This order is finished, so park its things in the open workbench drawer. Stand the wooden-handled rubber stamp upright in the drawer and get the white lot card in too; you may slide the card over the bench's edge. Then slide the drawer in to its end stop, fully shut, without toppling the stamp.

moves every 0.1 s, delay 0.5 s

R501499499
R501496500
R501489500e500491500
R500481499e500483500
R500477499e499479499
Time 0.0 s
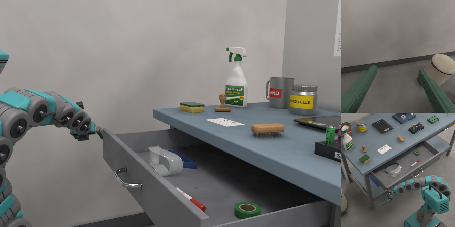C510 R423584568499551586600492506080e411532450

R501477499e499479500
R501480499e500480500
R500485499e502482500
Re502489501
hold
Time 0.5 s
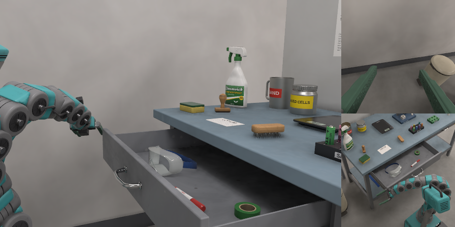C510 R423577568499551586600492505080e410526450

hold
hold
hold
R507494499500501500500
R515489499500503500500
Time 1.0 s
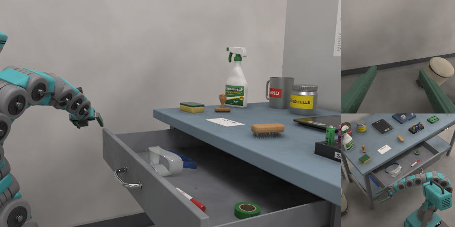C510 R423571568499551586600492505080e411519450

R525483498501506501500
R534478498501508501500
R544474497500510501500
R551471498501511501500
R554475498501512502500
R557477498500514501500
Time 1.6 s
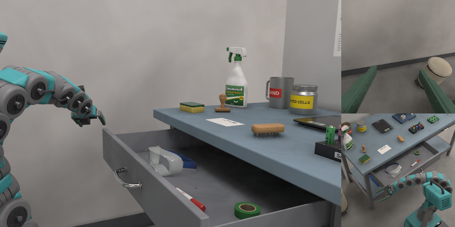C510 R427567568502551586600492502080e410517450

R557481497500514501500e507492517
R557481497501514501500e512494517
R559485497501514502500
R559485498501513501500
R559488497501513501500
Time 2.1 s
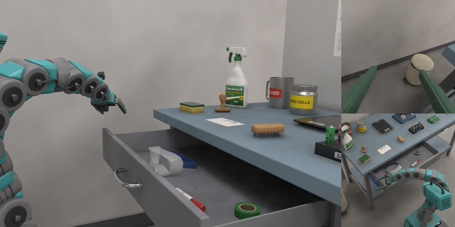C510 R453554567517551584598496482080e411512456

R559488497501513501500
R559488497502512500500
R559488497502511499500
R559489497502511499500
R558490498502510499500
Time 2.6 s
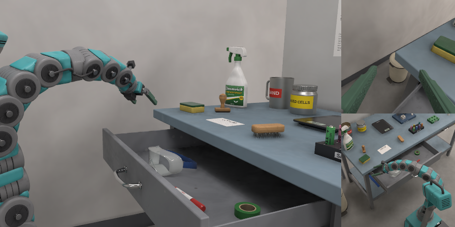C510 R485545566535552578591499459080e420509467

R558489499502509498500
R558491500502508498500
R553495500502507498500
R545496500502505497500
R533497500502504497500
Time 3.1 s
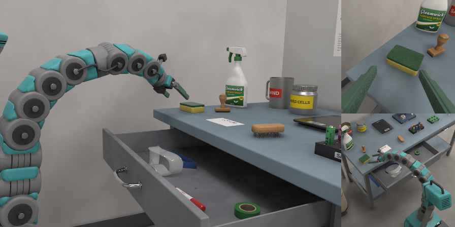C510 R517539565550552569581501441080e436511480

R521499500502503498500
R510498499
hold
hold
hold
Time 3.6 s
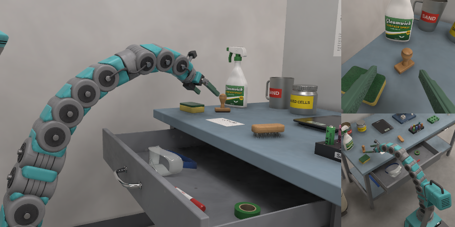C510 R545536565558550564574500432080e455518488

hold
hold
R500498498
R500497498
hold
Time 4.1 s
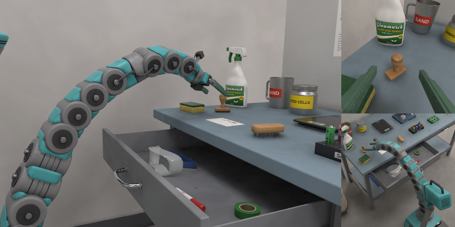C510 R549536565560549563572500431080e457518489

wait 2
R503501503500500500493
R508503509501500500482
R513507514501500499500
R515509517501500499480
R515509517
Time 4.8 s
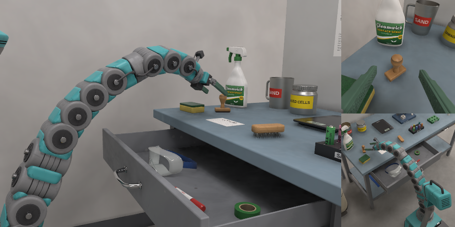C510 R549535565560548563572500431080e457518489

R513507514501500499494
R510507510
R508506508
R504502504
R501499500
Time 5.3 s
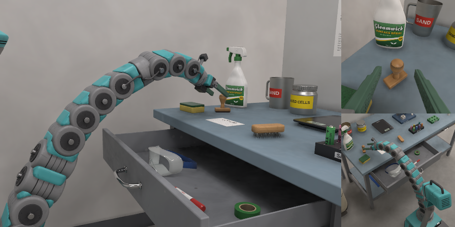C510 R555539572561548564572500431056e465524496

R499498498501500500468
hold
hold
R500498499
hold
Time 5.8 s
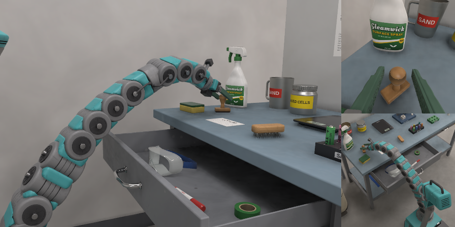C510 R560543577561547564572500431052e469528499

hold
R499498498
R496495496
R492490493
R487484489
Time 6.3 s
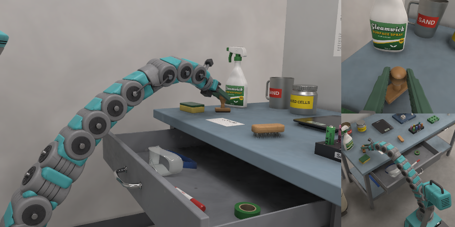C510 R559542577561547564572501431030e469528499

R483482486
R482481485499500500500
R483482486
R486485489
R490490492
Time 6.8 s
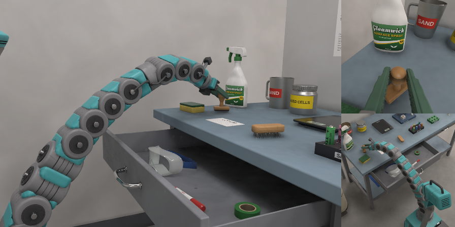C510 R556539575561546564572501431030e465525497

R495496495
hold
R499499499
hold
R499498498
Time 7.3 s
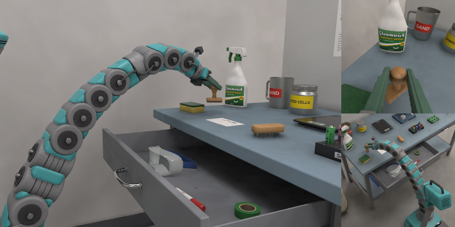C510 R548530569561547564572500431030e458519492

R499499491500501500500
R498499483500503500500
R495498470500505500500
R493497459500506500500
R493498451500508500500
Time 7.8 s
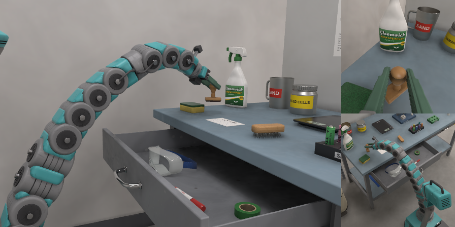C510 R548530568561547564572500431030e457518491

R493500447499509501500
R493500445499509501500
R493499445500509501500
R492500445499509501500
R492498444499509501500
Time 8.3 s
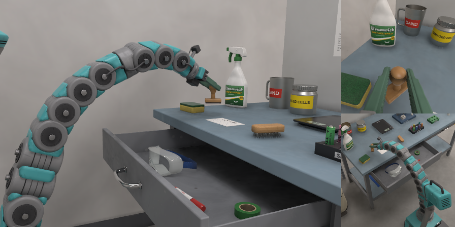C510 R546530551567546558565500424030e447513480

R493499444499509501500e476495485
R493499444500510501500e475496488
R493499444500510501500e477496489
R493500445499509501500e479497488
R492498445499509500500
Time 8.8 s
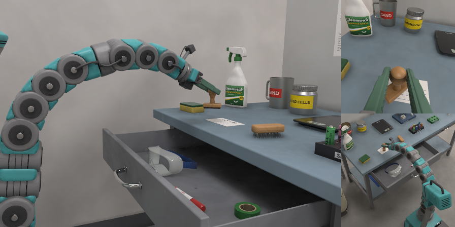C510 R541531522575546547552500415030e433508466

R493498445499509500500
R493500444499510501500
R492500444500510501500e485499492
R492500445500509500500
R494504446500509500500
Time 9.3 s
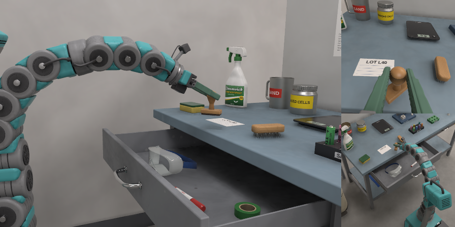C510 R537531492582546534538500407030e420507458

R497514451500508501500
R499525459499507501500
R501536473499505500500
R504540485500503500500
R506544494500502501500
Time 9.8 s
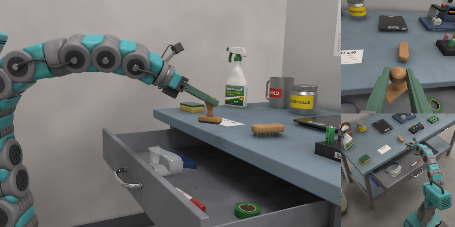C510 R533532463586546520522501402030e412507450

R507543498
R506543501
R506543501
R509540501
R514534502
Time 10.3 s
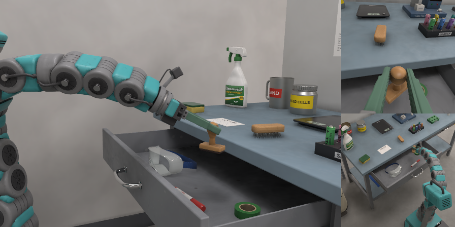C510 R534551450588547513515501401030e412512443

R519525503
R523514503
R523510503
R520508503
R513508502
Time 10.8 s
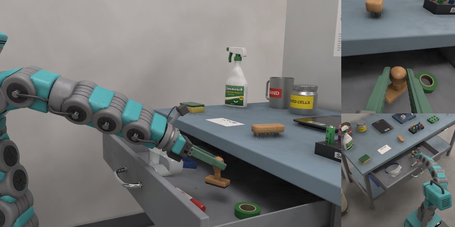C510 R539574451587547513514500401030e420520438

R507507501
R502504500
hold
hold
R500500500500500500500
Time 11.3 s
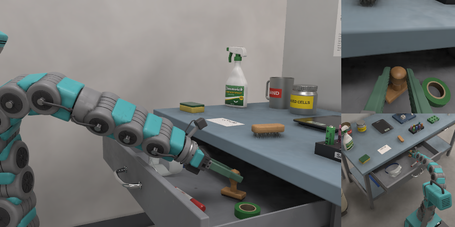C510 R550580452587547513514500401030e433522438

hold
hold
hold
R499500500500500500520
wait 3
R500499499
hold
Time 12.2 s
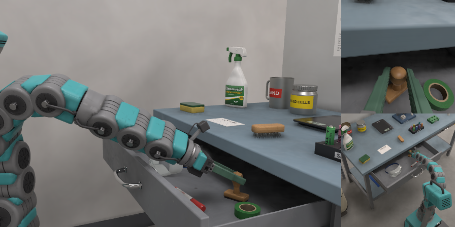C510 R551581452588547513514500401030e434523438

R499499500
R494497500
R488495499
R480490497500499501500
R474486496
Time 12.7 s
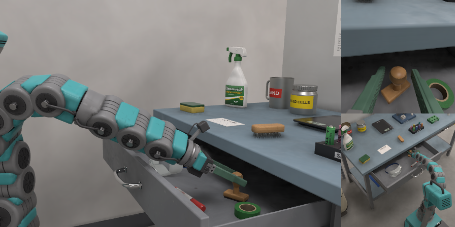C510 R551581452588547513514500401050e434523438

R471483495500500500500
R471482495500500500503
R472478498500499501500
R474472501499498501508
R480464507499495502500
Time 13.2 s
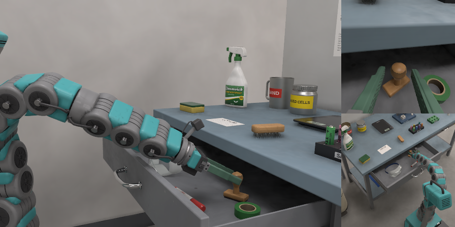C510 R544578451587547513515501401050e425521438

R486457515499492504512
R491453522498490504500e495483506
R495453527498489504503
R502463535498489504500
R510474543498489504500
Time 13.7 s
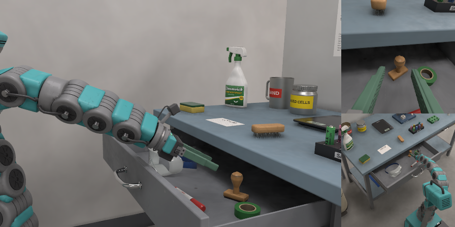C510 R529566451587548515517500401055e408516441

R516486548499490503500
R519495550500491502500
R521502550499492503500
R522503550499492502500
R522504550500492502500
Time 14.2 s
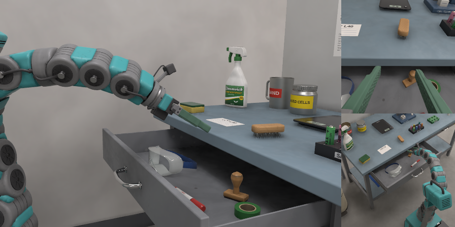C510 R526544466579556527534498406065e412508448

R521503550500492502500
R521504550500492502500
R522504550500493501500
R522504550500493501500
R520503550500492502500
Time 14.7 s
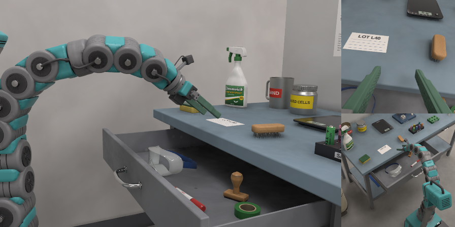C510 R537544493570562537548498412065e430508460

R519503547500492502500
R518503542500493501500
R514502532500495500500
R509501522501497500500
R503498512501498500500
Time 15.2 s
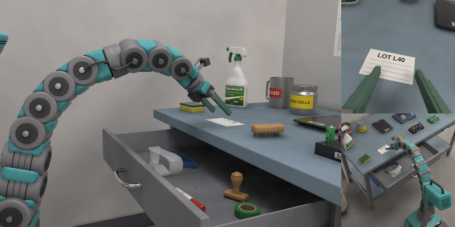C510 R548547520561566544559499419065e451513473

R501500504
hold
hold
R500504499
R500509499
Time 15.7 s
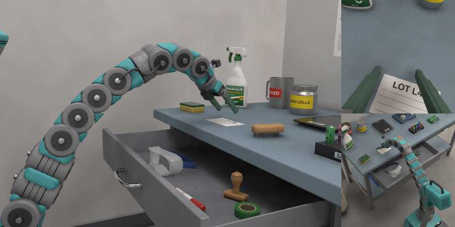C510 R556548537555569548566500425065e465520480

R499512498
R499512498
R499508498
R499507498
hold
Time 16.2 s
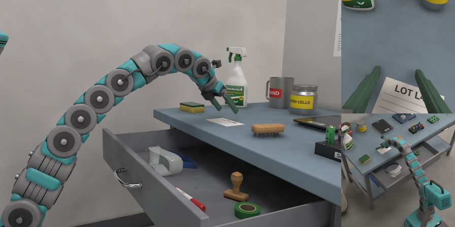C510 R556550538555568549566500425065e464520480

hold
R497502496
R496502493
R495503490
R495503488
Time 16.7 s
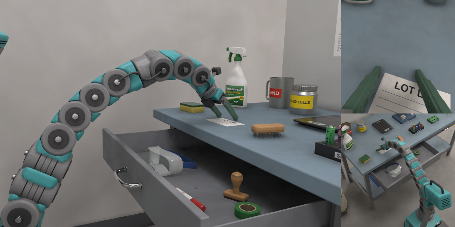C510 R556555537555568549566500425065e462520480

R495503486
R493503483
R493503481499500502500
R493503481
R493503480498501502500
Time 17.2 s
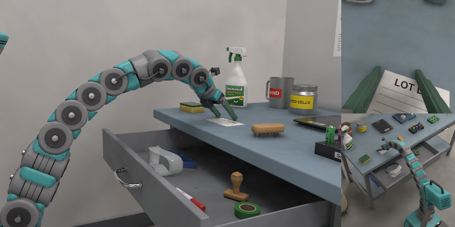C510 R555555536555568549566500425065e460519479

R493503480
R492503481499501502500
R492502480
R492503479
R493502480
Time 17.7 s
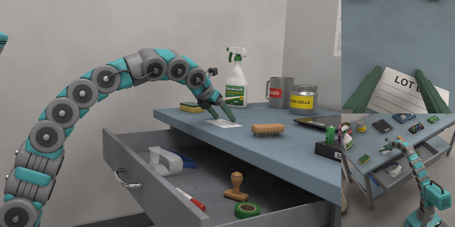C510 R551555528555568549567500425065e455516473

R493502479499501502500
R492502477
R492502478
R493502481499500501500
R493502481
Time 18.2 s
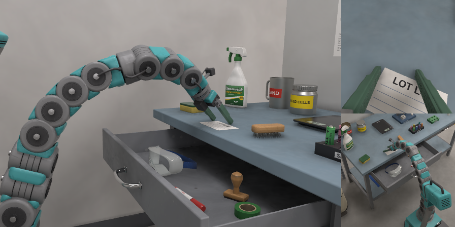C510 R548555520554569549567500425065e451514468

R493502482
R493502481499501501500
R493502481
R492502480499500501500
R492502480
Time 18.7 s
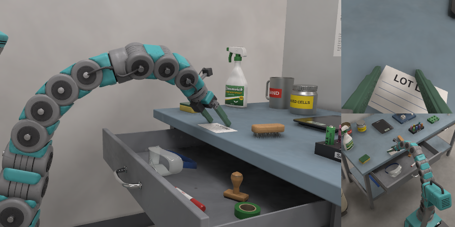C510 R544555509554570548567500425065e447512462

R492502480499500502500
R493502482
R493502482
R492501481
R490498482
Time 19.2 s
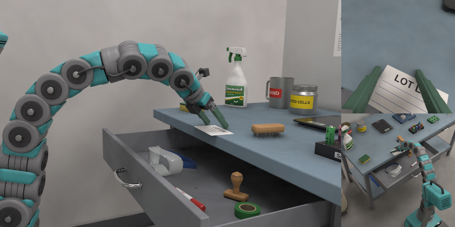C510 R540555501553570547566500425065e443511456

R487493484
R483485486
R480478488
R482480491
R486486494499500501500
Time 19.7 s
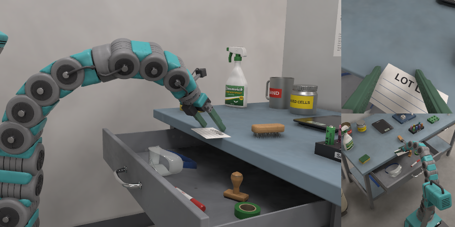C510 R536555492553571547567500425065e439510450

R493493497
hold
hold
hold
hold
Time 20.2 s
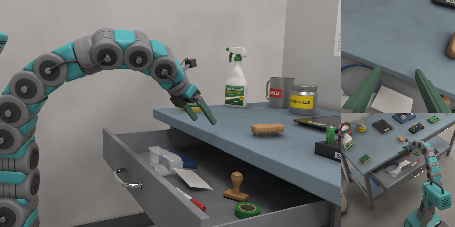C510 R527546486552571546566500425065e430507447

hold
R500500500
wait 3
R497500492500502500497
R493501483500504501490
R488502471500507502500
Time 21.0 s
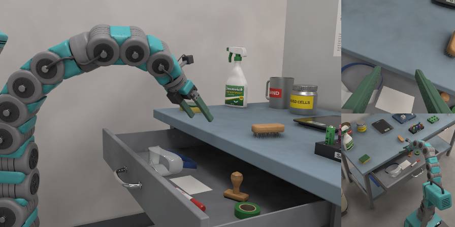C510 R526546485552572546566500425065e431507448

R485503462499510502482
R481503454499512503500
R479502449499513503488
R479503448498514503500
R480504448498514504491
R479503448498513504500
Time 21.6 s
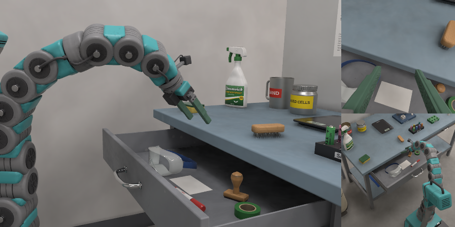C510 R523547476554573542560501420055e424506444

R479503448499513504491
R479504448499514504500
R479505447498514504492
R479504447498514504500
R479504448498514504494
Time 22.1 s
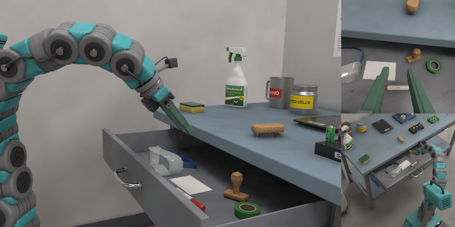C510 R512548449559576526538502408030e410505439

R479508448498514504500
R481514451499513503495e493503489
R486527460499511503500e493507489
R491539471498508502500e496510493
R496549485499504502500
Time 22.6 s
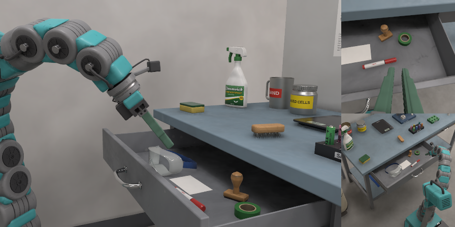C510 R500550421559580510514502401009e403505435

R501551496
R506545502
R509535505499501500500
R513520507
R517507508
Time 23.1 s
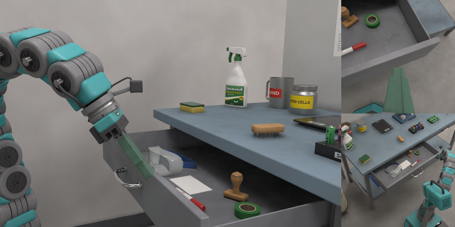C510 R492565400556583498495501400000e399510430

R520501509500499499500
R522501510500498497500
R528501512501497494500
R534501515501496492500
R536501516501496490500
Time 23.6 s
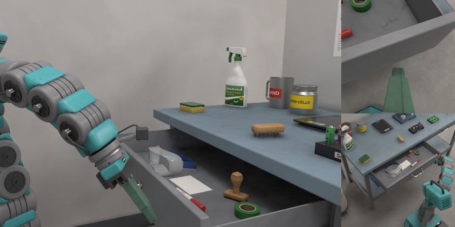C510 R497583401556583497494500400000e405514430

R536501515501495490500
R536501515501495490500
R537500515501496489500
R535500515501495489500
R535500515501495489500
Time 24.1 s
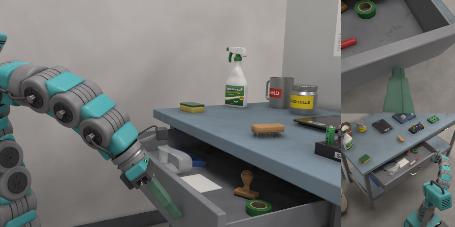C510 R511583408563577500499501400000e412516428

R535500515501495489500
R534500516501495490500
R534500516501495490500
R534500516501495490500
R534500516501495490500
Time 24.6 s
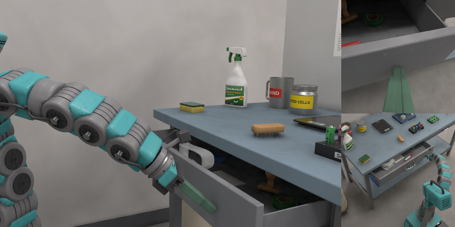C510 R530584416577564507508502400000e421522421

R533500515501496490500
R529500514501497492500
R525500512501497493500
R520499510
R515499507500499497500
